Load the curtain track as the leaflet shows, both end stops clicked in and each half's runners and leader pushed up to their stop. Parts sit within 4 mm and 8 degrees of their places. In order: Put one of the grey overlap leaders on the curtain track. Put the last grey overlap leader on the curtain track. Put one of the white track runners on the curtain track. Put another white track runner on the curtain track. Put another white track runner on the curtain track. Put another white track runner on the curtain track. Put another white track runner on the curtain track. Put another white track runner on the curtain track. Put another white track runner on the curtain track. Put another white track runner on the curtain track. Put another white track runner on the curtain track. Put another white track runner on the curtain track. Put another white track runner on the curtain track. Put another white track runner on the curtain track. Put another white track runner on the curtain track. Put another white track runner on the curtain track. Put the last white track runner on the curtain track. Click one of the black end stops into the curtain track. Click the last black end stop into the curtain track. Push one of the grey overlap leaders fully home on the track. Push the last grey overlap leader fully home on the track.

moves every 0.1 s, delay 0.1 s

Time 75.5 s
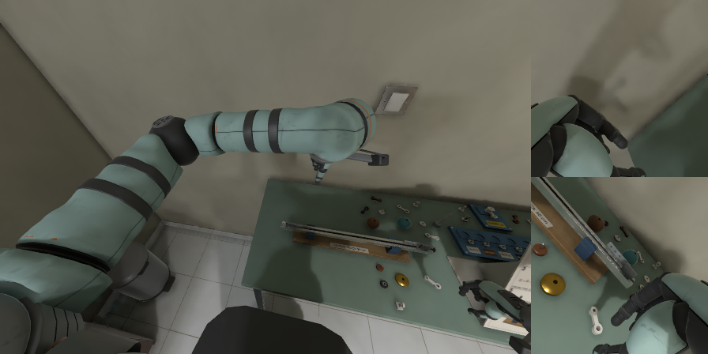C546 R619634272500600499516501599014t513521605i513558605m505536562e628529208 L527577330500600500491500400014t513479605i513442605m505463563e455547320 E511541

B500454500
B500451500
B500447500
B501444500
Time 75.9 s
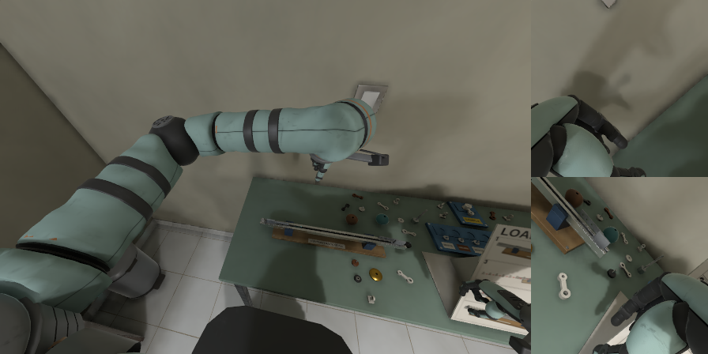C546 R619634272500600499516501599014t513521605i513558605m505536562e629529208 L527577330500600500491500400014t513479605i513442605m505463563e455547320 E511541

B501442500
B500439499
B500437499
B500435500
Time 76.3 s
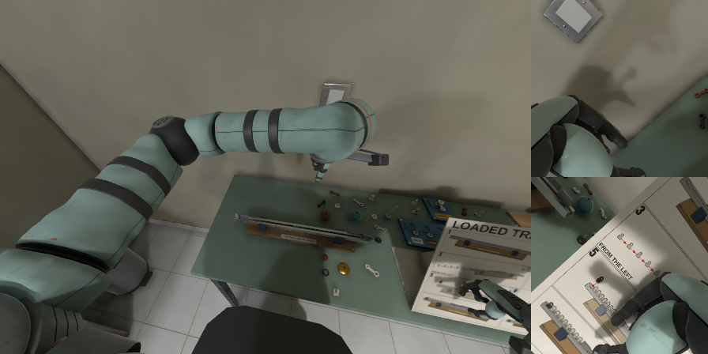C546 R619634272499600499516501599014t513521605i513558605m505536562e629529208 L527577330500600500491500400014t513479605i513442605m505463563e456547319 E511541

B500433500
L499498499 B500431500
B500430499
B500429499
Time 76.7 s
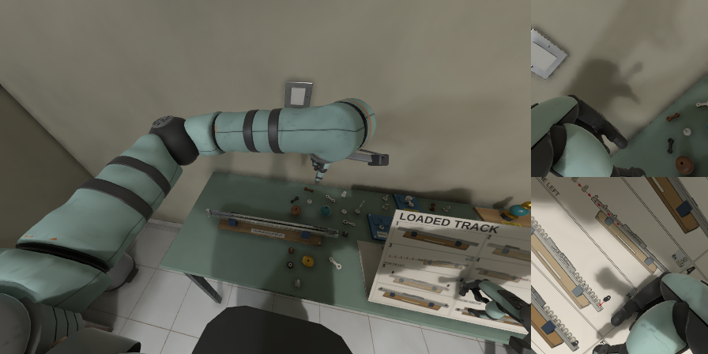C546 R619634272499600499516501599014t513521605i513558605m505536562e626529209 L527577330500600500491500400014t513479605i513442605m505463563e452547320 E511541

B500428500
R499498499 B500427500
B500427500
B500427499
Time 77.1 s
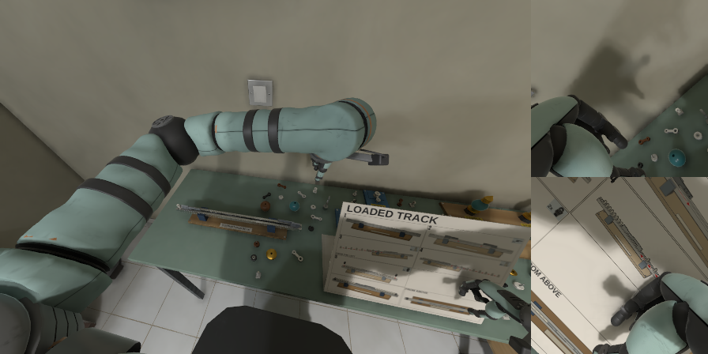C546 R619634272499600499516501599014t513521605i513558605m505536562e629529208 L527577330500600500491500400014t513479605i513442605m505463563e456547320 E511541

B500427499
B501427500
B501427500
B500428499
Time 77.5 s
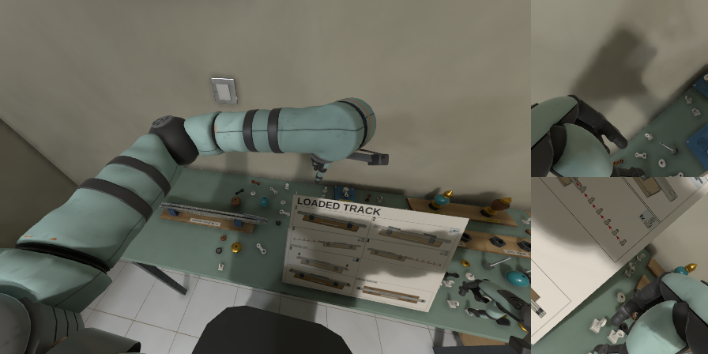C546 R619634272499600499516501599014t513521605i513558605m505536562e625529209 L527577330500600500491500400014t513479605i513442605m505463563e452547321 E511541

B500430499
B500432500
B500433500
B500435500
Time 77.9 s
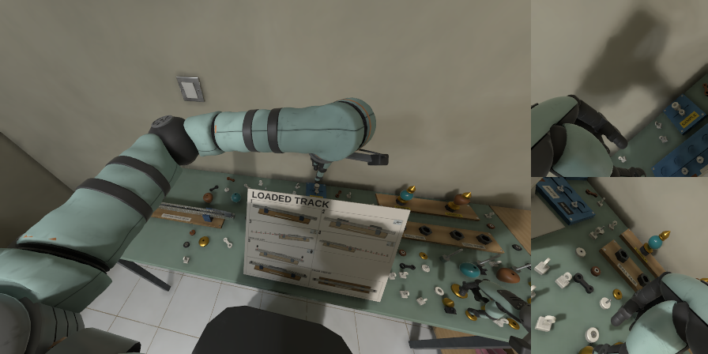C546 R618634272499600499516501599014t513521605i513558605m505536562e628529208 L526577330500600500491500400014t513479605i513442605m505463563e454547320 E511541

B500437500
B500440500
B500442499
B500445499
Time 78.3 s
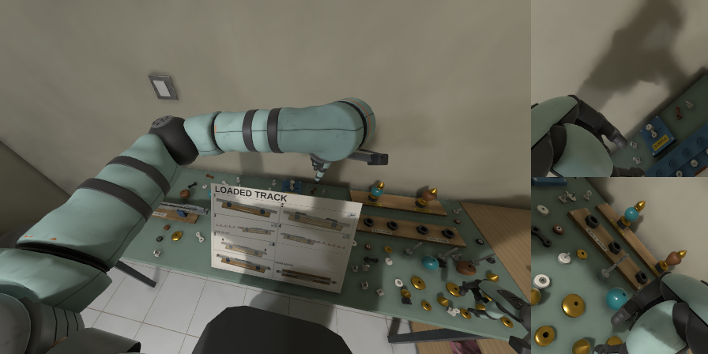C546 R619634272499600499516501599014t513521605i513558605m505536562e628529208 L526577330500600500491500400014t513479605i513442605m505463563e454547320 E511541

B500448500
B500451500
B500454500
B500458500
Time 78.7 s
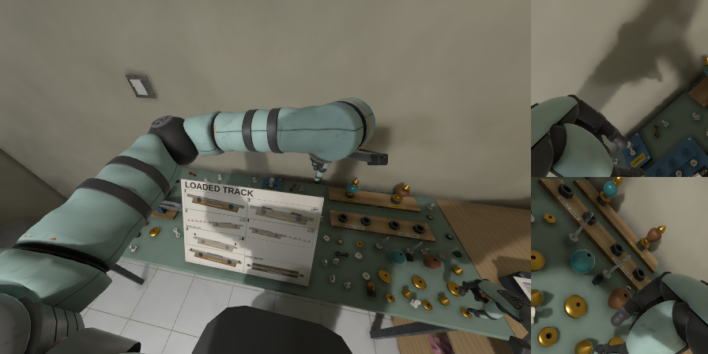C546 R618634272499600499516501599014t513521605i513558605m505536562e627529208 L526577330500600500491500400014t513479605i513442605m505463563e453547320 E511541

B500461500
B500465500
B501469500
B501474499
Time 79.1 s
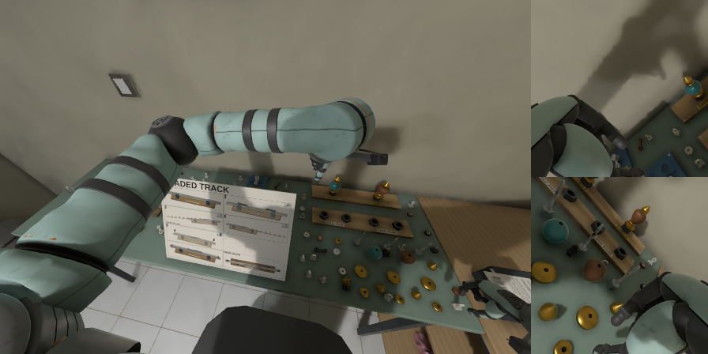C546 R618634272499600499516501599014t513521605i513558605m505536562e626529209 L526577330500600500491500400014t513479605i513442605m505463563e452547320 E511541

B500478499
B500481500
B500485500
B500490500
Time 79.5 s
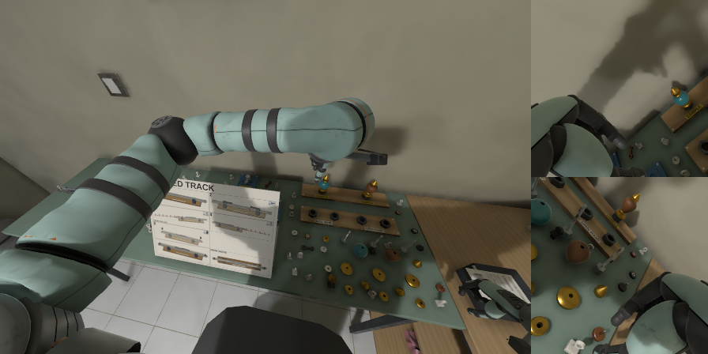C546 R618634272499600499516501599014t513521605i513558605m505536562e625529208 L526577330500600500491500400014t513479605i513442605m505463563e452547320 E511541

B500495500
hold
L497499500500500500500
hold
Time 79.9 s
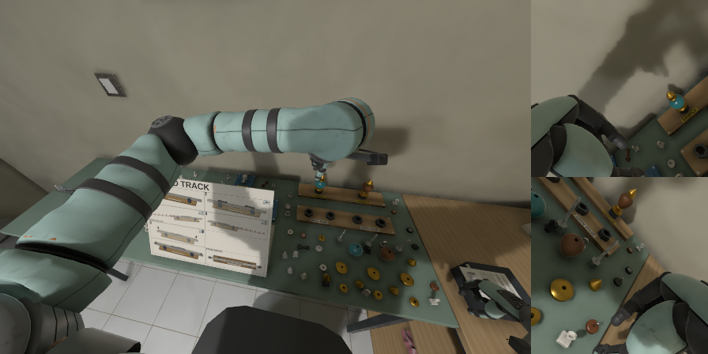C546 R618634272499600499516501599014t513521605i513558605m505536562e624529209 L526577330500600500491500400014t513479605i513442605m505463563e450547321 E511541

hold
L500498498
hold
hold
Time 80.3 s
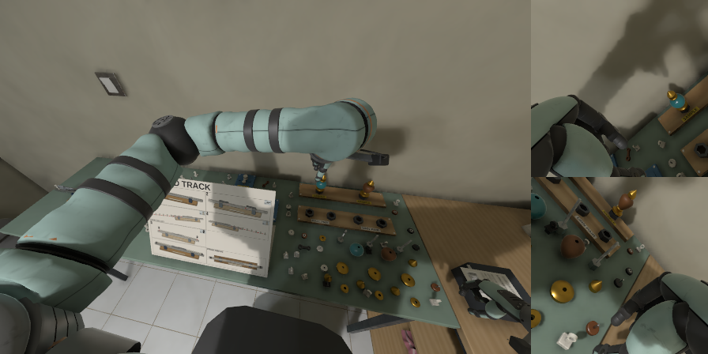C546 R619634272499600499516501599014t513521605i513558605m505536562e625529209 L527577330500600500491500400014t513479605i513442605m505463563e452547320 E511541

hold
R498503501 L497503496500503500500
R498509503 L496510491500508500500
R498517505500499500500 L494520485500515500500
